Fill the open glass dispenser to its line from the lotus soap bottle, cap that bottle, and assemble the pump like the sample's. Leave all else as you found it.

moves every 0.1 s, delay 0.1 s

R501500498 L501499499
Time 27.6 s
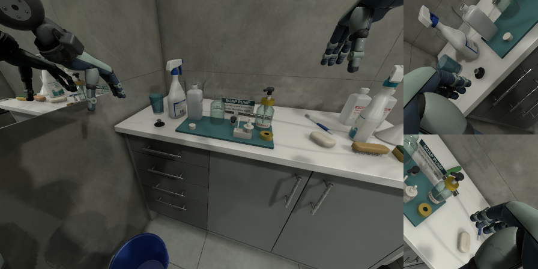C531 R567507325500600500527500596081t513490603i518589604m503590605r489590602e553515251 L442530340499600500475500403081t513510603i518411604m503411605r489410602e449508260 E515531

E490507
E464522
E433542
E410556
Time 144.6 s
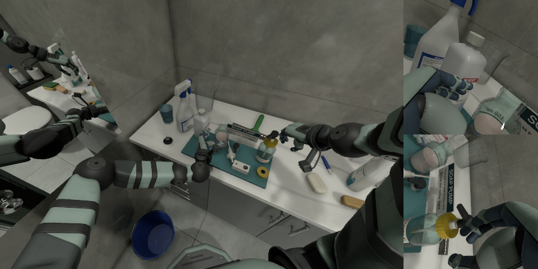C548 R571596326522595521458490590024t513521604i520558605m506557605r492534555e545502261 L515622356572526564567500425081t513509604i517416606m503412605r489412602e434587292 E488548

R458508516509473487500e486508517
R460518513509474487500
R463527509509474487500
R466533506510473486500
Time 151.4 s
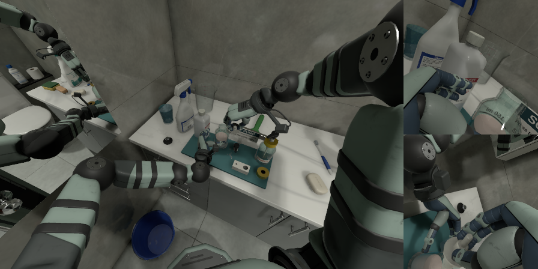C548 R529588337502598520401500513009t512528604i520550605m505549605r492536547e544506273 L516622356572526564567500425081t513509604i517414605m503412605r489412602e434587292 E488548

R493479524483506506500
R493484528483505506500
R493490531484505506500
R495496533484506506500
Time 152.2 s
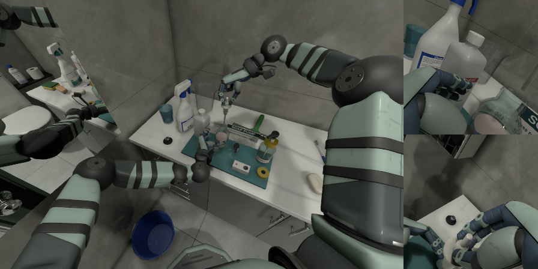C548 R525579360487595473404495528009t512528604i520550605m505549605r492536547e570534302 L516622356572526564567500425081t513509604i517414605m503412605r489412602e434587291 E488548

Rt501515495i499492497m500493497
hold
hold
Ri498492497
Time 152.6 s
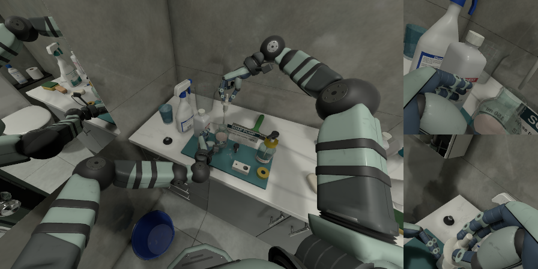C548 R525580364483593467406495532009t512528604i520549605m505549605r492536547e572543306 L515622356572526564567500425081t513509604i517414605m503412605r489412602e434586291 E488548

hold
hold
R498500498
hold
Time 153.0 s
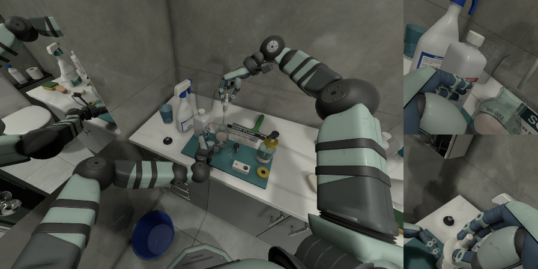C548 R525580364483593467405494532009t512528604i519549605m505549605r492536547e572543307 L515622356572526564567500425081t513509604i517414605m503412605r489412602e434586291 E488548

hold
hold
hold
R500502497500500501500
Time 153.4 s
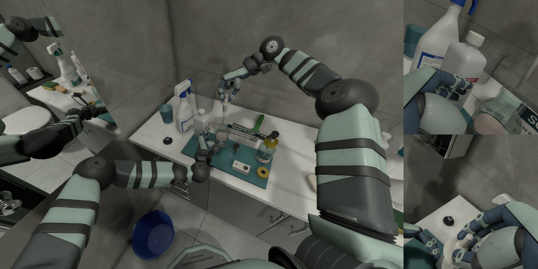C548 R525580364483593467405494532009t512528604i519549605m505549605r492536547e571543307 L516622356572526564567500425081t513509604i517414605m503412605r489412602e434586291 E488548

R501505496
R501514496500500501500
R500522497
R499532498
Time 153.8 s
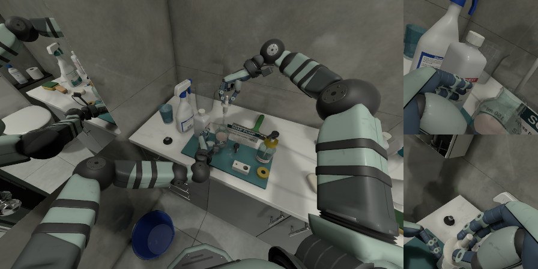C548 R526583364482593467406493532009t512528604i519549605m505549605r492536547e572543307 L515622356572526564567500425081t513509604i517414605m503412605r489412602e434586291 E488548

R499536498
R499533498
R499524497
R499512497
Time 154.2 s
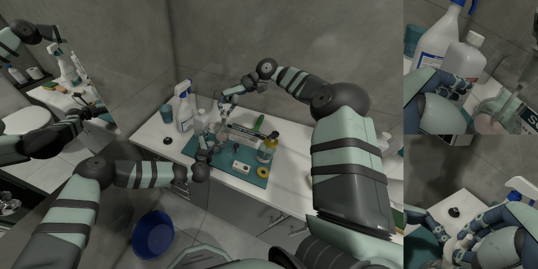C548 R526597364482593467406493532009t512528604i519549605m505549605r492536547e571546308 L515622356572526564567500425081t513509604i517414605m503412605r489412602e434586291 E488548

hold
hold
hold
hold
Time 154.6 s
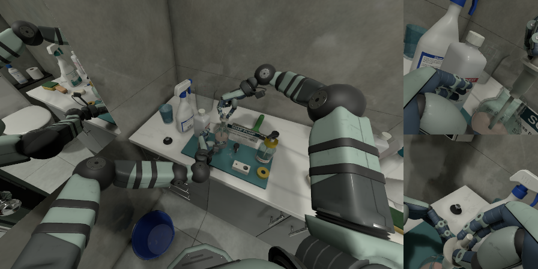C548 R526600363482593467406493532009t512528604i519549605m505549605r492536547e570547309 L515622356572526564567500425081t513509604i517414605m503412605r489412602e434586291 E488548

hold
hold
R499498497
hold
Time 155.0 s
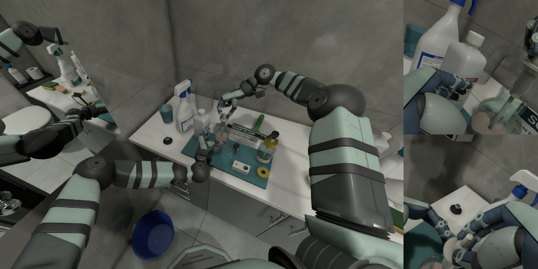C548 R526600363482593467406493532009t512528604i519549605m505549605r492536547e570547309 L515622356572526564567500425081t513509604i517414605m503412605r489412602e434586291 E488548

hold
hold
R500506497
R500513497
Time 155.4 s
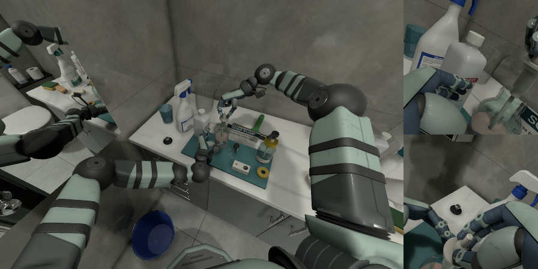C548 R526600363482593467406493532009t512528604i519549605m505549605r492536547e570547309 L515622356572526564567500425081t513509604i517414605m503412605r489412602e434586291 E488548

R500518497
R499518497
R499516497
R499513497
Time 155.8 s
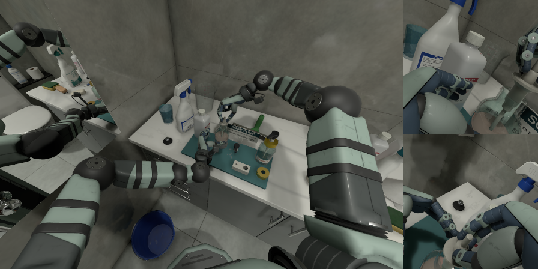C548 R526606363482593467406493532009t512528604i519549605m505549605r492536547e569548309 L515622356572526564567500425081t513509604i517414605m503412605r489412602e434586291 E488548

R499510498
R499507498
hold
hold
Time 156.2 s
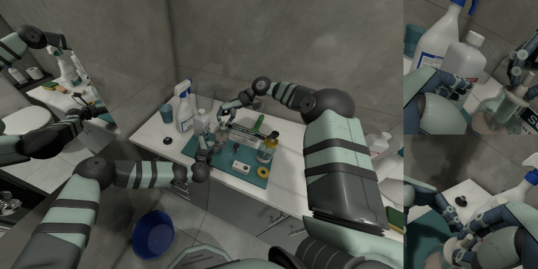C548 R526611363482593467406493532009t512528604i519549605m505549605r492536547e569550310 L515622356572526564567500425081t513509604i517414605m503412605r489412602e434586291 E488548

R500501498t502517494i498490496m500491496
hold
hold
Rm500492496
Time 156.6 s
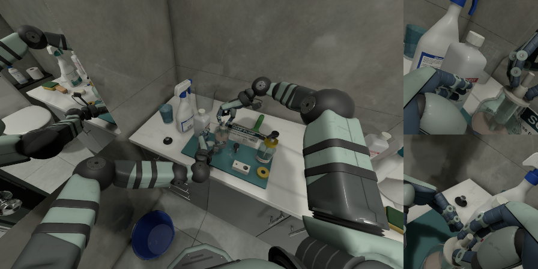C548 R526611363482593467406493532009t512528604i519549605m505549605r492536547e569551311 L516622356572526564567500425081t513509604i517414605m503412605r489412602e434586291 E488548

hold
R499501497
hold
hold
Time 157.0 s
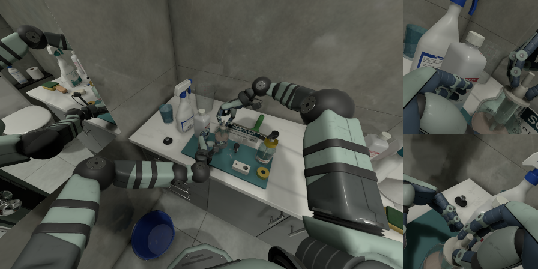C548 R526611363482593467406493532009t512528604i519549605m506549605r492536547e569550310 L516622356572526564567500425081t513509604i517414605m503412605r489412602e434587291 E488548

hold
R499499498
hold
hold
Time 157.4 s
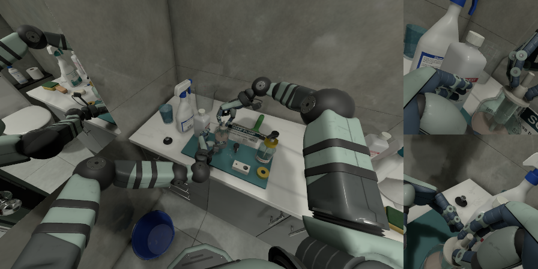C548 R526611363482593467406493532009t512528604i519549605m506549605r492536547e569550310 L516622356572526564567500425081t513509604i517414605m503412605r489412602e434587291 E488548

hold
Rt501512496i499493498m499494498
Rt500504499i500498499m500498499
R500500498t500499500i500501500m500501500
